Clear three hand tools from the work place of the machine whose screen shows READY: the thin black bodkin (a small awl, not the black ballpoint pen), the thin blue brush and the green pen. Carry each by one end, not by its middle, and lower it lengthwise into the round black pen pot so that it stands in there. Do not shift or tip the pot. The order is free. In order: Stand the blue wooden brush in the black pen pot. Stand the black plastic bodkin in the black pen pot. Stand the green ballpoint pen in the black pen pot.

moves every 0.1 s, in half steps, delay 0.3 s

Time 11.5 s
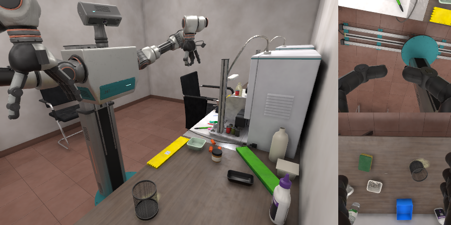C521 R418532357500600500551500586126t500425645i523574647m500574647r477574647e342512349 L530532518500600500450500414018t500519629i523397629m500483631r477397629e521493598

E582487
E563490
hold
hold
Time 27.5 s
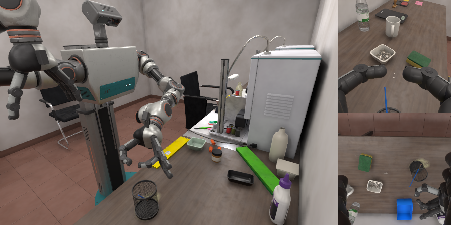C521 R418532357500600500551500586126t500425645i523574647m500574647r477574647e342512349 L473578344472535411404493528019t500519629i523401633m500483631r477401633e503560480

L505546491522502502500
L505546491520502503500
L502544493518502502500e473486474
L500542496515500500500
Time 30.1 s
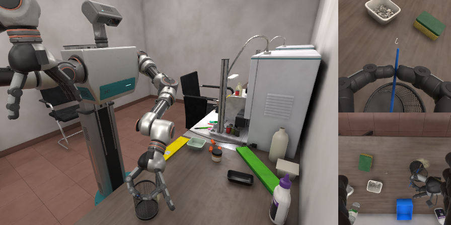C521 R418532357500600500551500586126t500425645i523574647m500574647r477574647e342512349 L473605343469556423405483526001t500511630i523401632m500493631r477401633e496554471

Li500506505m500512492r500505504
Lt500491495i500506505m500512493r500506504
L500494500498500501500t500493497i500507505m500511494r500506504
L499474503491500499500
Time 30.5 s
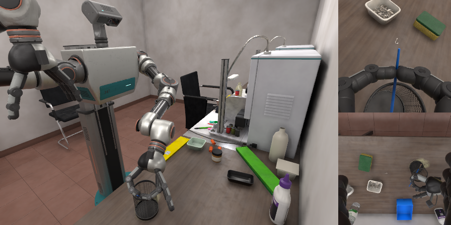C521 R418532357500600500551500586126t500425645i523574647m500574647r477574647e342512349 L473605343469556423405483526000t500510627i523404635m500495629r477405636e496554471

L497450503484500498500m500511493r500505503
L493434505477498496500i500503502r500505503
L494426507473498498500t500494497i500503502m500510494
L492422507471498498500t500497498i500501501m500506496r500502501e516534530
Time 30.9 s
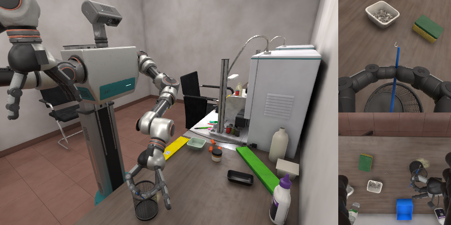C521 R418532357500600500551500586126t500425645i523574647m500574647r477574647e342512349 L473599343469552420405485527000t500510628i523410639m500495630r477411640e499554474

L493420505471498497500t500499499i500498498m500503498r500499499e506536526
L493422505473498496500i500494496r500496497
L496428506475498497500i500493495r500494496
L495440504478498498500i500492494r500494496
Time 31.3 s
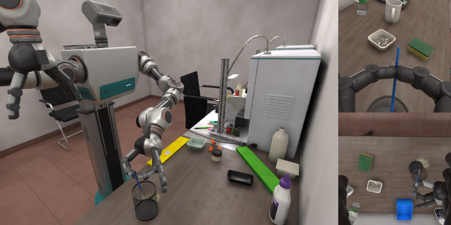C521 R418531357500600500551500586126t500425645i523574647m500574647r477574647e342512349 L472584344472538412404492527000t500510628i523412641m500495630r477415642e503559479

L497456503482500498500
L498480501i500497497r500497498
hold
hold
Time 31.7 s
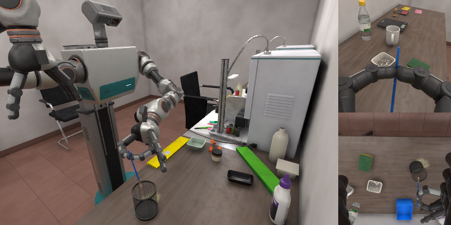C521 R418532357500600500551500586126t500425645i523574647m500574647r477574647e342512349 L471569345474522406404500527000t500510628i523406636m500495630r477409638e502567483

L500500500t500497499m500505497
L500506500t500496498i500496497m500506496r500501501
L505528502i500497497m500507495r500502502
L507552506t500495498i500498498m500508495r500503502
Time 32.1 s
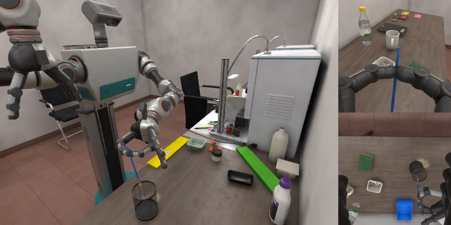C521 R418532357500600500551500586126t500425645i523574647m500574647r477574647e342512349 L471568345473521406404500527000t500510628i523408638m500495630r477407637e501567483

L509574512
L509586516t500494497i500498499m500510494r500502501
L505584517m500510493r500504502
L504572516i500498499m500511492r500505503
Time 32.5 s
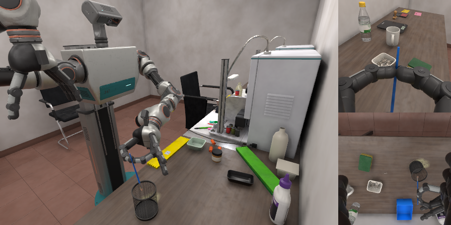C521 R418532357500600500551500586126t500425645i523574647m500574647r477574647e342512349 L472578346473521406404500527000t500510628i523409639m500495630r477410639e499572485

L503554512t500493496m500512491r500505503
L501536508i500502501m500513491r500504502
L501516502t500492496i500502501r500504502
Lt500492495m500514490r500504502
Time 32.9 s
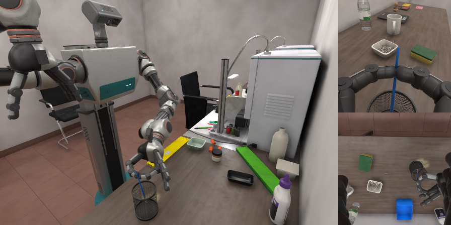C521 R418532357500600500551500586126t500425645i523574647m500574647r477574647e342512349 L473594350473521406404500527000t500510629i523408638m500495630r477415641e496579489

L500500500
Li500497498m500515489r500503502
Lt500495497i500498499m500510493r500502501
L500502500t500499499i500499499m500503498r500499500
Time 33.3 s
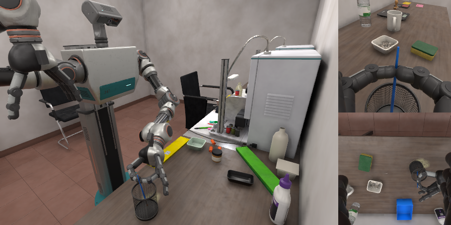C521 R418532357500600500551500586126t500425645i523574647m500574647r477574647e342512349 L473596350473521406404500527000t500510629i523414642m500495631r477419644e496580490

Lt500501500m500499500r500498499
L500504500t500502500m500498500
Lt500502500m500497500
Lt500504500i500497498m500494500r500496498
Lt500509500i500491494m500490500r500488493
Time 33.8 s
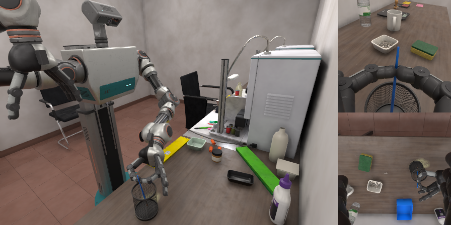C521 R418532357500600500551500586126t500425645i523574647m500574647r477574647e342512349 L473596350473521406404500527000t500510629i523414642m500494631r477419644e496580490

Lt500506500i500488492r500487492
Lt500504500i500489492r500488492
Li500493494r500490492
L502496506i500496496r500493494
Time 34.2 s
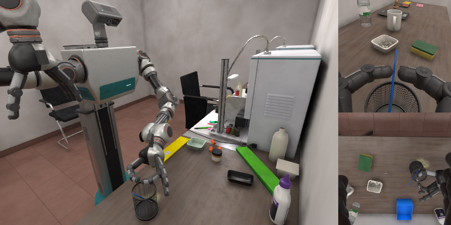C521 R418532357500600500551500586126t500425645i523574647m500574647r477574647e342512349 L473597350473521406404500527011t500516629i523408638m500487631r477411640e495580490

L506480521i500497497
L512466541e537502539
L520452565501502497500
L528450588501510491500
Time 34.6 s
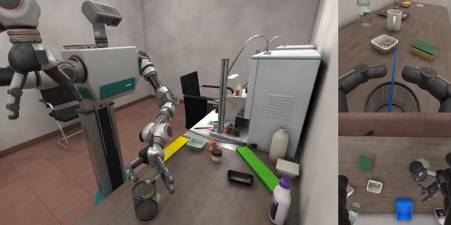C521 R418532357500600500551500586126t500425645i523574647m500574647r477574647e342512349 L473596351473521406404500527017t500518628i523399631m500483631r477402633e497581492

L538466606502520484500
L544486616506526478500r500496496
L548496621507530474500
L549498623507534474500r500497498
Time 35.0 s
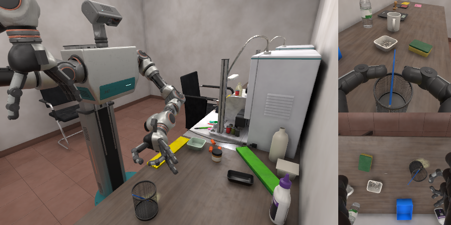C521 R418532357500600500551500586126t500425645i523574647m500574647r477574647e342512349 L478586367471523407405504531018t500518629i523398629m500483631r477402633e515575507

L549500625509534473500
L552500626509532473500r500496496
L551498624509532473500e534310542
L553498623509532473500
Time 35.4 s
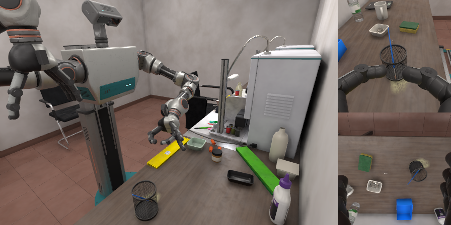C521 R418532357500600500551500586126t500425645i523574647m500574647r477574647e342512349 L486585390459532415414518548018t500518629i523398629m500483631r477402633e533555521

L551500624510534472500
L551498622510532472500
L547496617509532473500e488414546
L545498613507532476500e495464575
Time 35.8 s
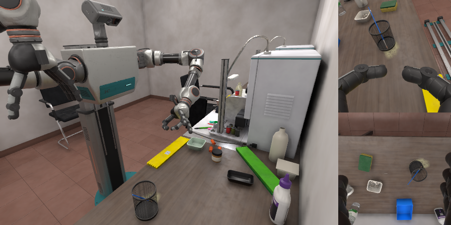C521 R418532357500600500551500586126t500425645i523574647m500574647r477574647e342512349 L498586420448548429435532569018t500518629i523398629m500483631r477398629e541510535

L547502619509532475500e496486588
L551502624510532472500e492490587
L551504624510532472500e488492584
L552504621510532472500e485496581
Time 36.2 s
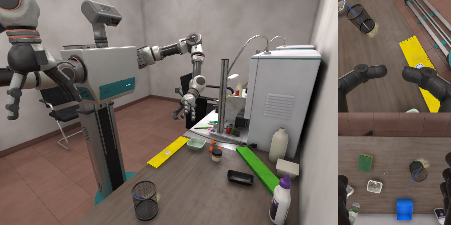C521 R418532356500600500551500586126t500425645i523574647m500574647r477574647e342512349 L507585442445560441456539581018t500518629i523398629m500483631r477398629e540500545

L554504620509532473500e482508585
L559508621509532473500e480524585
L562512619511532474500e478536586
L567514615511530474500e476546581
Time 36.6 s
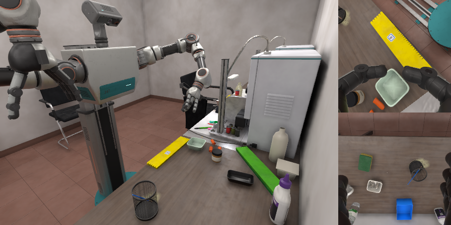C521 R418532357500600500551500586126t500425645i523574647m500574647r477574647e342512349 L519586472449575459487541590018t500518629i523398629m500483631r477398629e536500571

L570518612509530475500e475550568
L573522609509530475500e475552562
L577524607509528475500e475538551
L581528606509528475500e475518545
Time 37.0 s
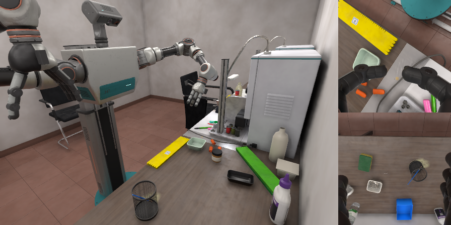C521 R418532357500600500551500586126t500425645i523574647m500574647r477574647e342512349 L530588495456585472511537592018t500518629i523398629m500483631r477398629e532507585

L583530600509528475500e479520534
L585534595509526475500
L588536592507524476500
L590538591508524477500
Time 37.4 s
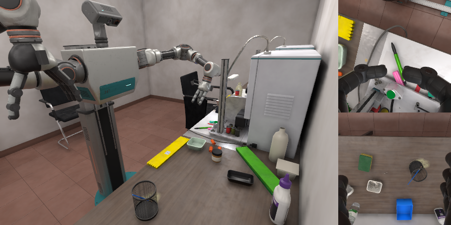C521 R418532357500600500551500586126t500425645i523574647m500574647r477574647e342512349 L549594521470594485540526588018t500518629i523398629m500483631r477398629e526517599

L592538590508526477500
L591540589507526476500
L591542582506522478500e501504497
L587546573505518481500
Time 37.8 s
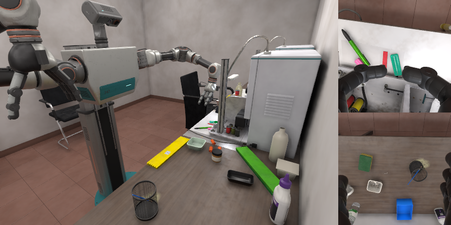C521 R418531357500600500551500586126t500425645i523574647m500574647r477574647e342512349 L568602540484599494558514580018t500518629i523398629m500483631r477398629e523519602

L582554549506512487500
L572560530503506492500
L557550514502504495500
L540534508
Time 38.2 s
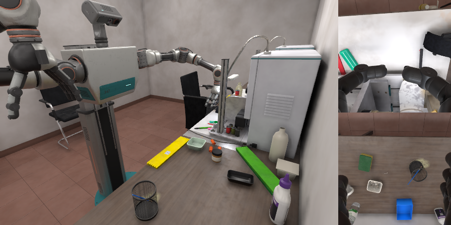C521 R418531357500600500551500586126t500425645i523574647m500574647r477574647e342512349 L587612557497600499571503570018t500518629i523398629m500483631r477398629e526522599

L520516503
hold
hold
hold
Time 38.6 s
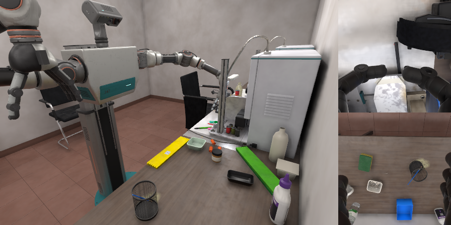C521 R418532357500600500551500586126t500425645i523574647m500574647r477574647e342512349 L598621559499600500573500569018t500518629i523398629m500483631r477398629e530527591

L502522499
L501544497
L501552497
L500548500
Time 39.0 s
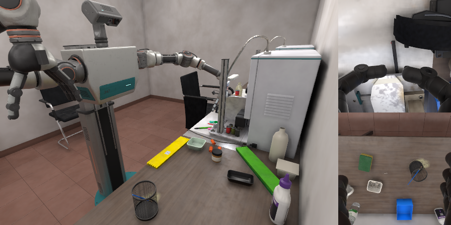C521 R418532357500600500551500586126t500425645i523574647m500574647r477574647e342512349 L598621559500600500573500569018t500518629i523398629m500483631r477398629e530528591

L501536502
L500524500
L500512500
hold
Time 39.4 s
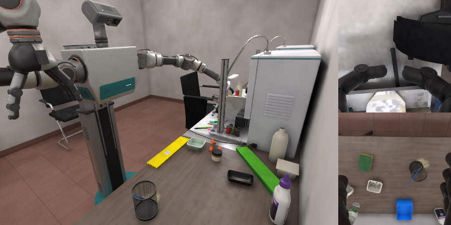C521 R418532357500600500551500586126t500425645i523574647m500574647r477574647e342512349 L598631559500600500573500569018t500518629i523398629m500483631r477398629e531532588

hold
hold
Lt500496501m500504501
hold
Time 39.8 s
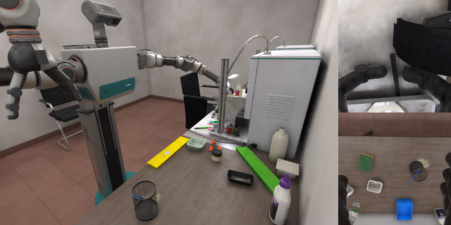C521 R418532357500600500551500586126t500425645i523574647m500574647r477574647e342512349 L598634559500600500573500569017t500518628i523398629m500483630r477398629e532534587

Lt500496501m500504501
Lt500496500m500505500
Lm500505500
Lt500497500m500505500
Lt500497500m500504500
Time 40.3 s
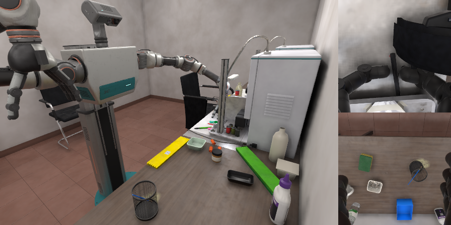C521 R418532357500600500551500586126t500425645i523574647m500574647r477574647e342512349 L598634559500600500573500569009t500514629i523398629m500488630r477398629e532534587

Lt500497500m500504500
Lt500500499m500502499
Lt500499499i500503502m500504498r500503503
Li500505504r500504503
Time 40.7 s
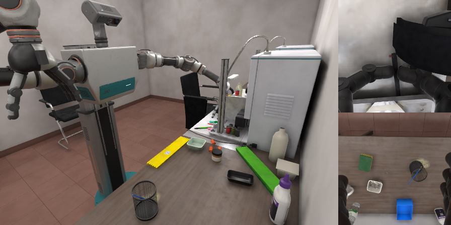C521 R418532357500600500551500586126t500425645i523574647m500574647r477574647e342512349 L598634559500600500573500569002t500512629i523398629m500492630r477398629e532534587

Lt500497499m500504498r500505504
L497502499497502503500r500505504
L493498492493504509500
L484494483492508512500i500504503m500504498r500504503
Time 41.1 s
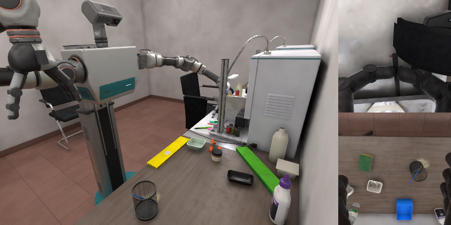C521 R418532357500600500551500586126t500425645i523574647m500574647r477574647e342512349 L598634559500600500573500569001t500512628i523400631m500493630r477400631e532534587

L472490468492514512500i500504503m500505498r500503503
L457490463494518511500t500497499i500504503r500504503
L444492473498518512500t500496498i500504503m500506497r500504503
L433494499500514511500i500504503m500507496r500502501
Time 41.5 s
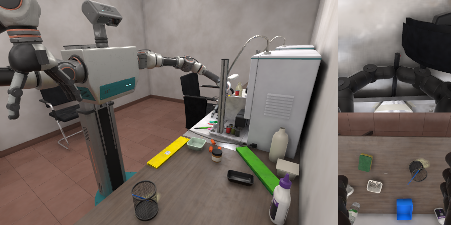C521 R418532357500600500551500586126t500425645i523574647m500574647r477574647e342512349 L596633556493600495575508565000t500511628i523404634m500493630r477404634e532535586

L428494529502506510500t500495497i500504503m500508495r500503502
L434476535500498506500i500505503m500509495r500504502
L449448514494492500500t500494497i500505503m500510494r500505503
L467438494492490497500i500504503m500511494r500505503e466466550
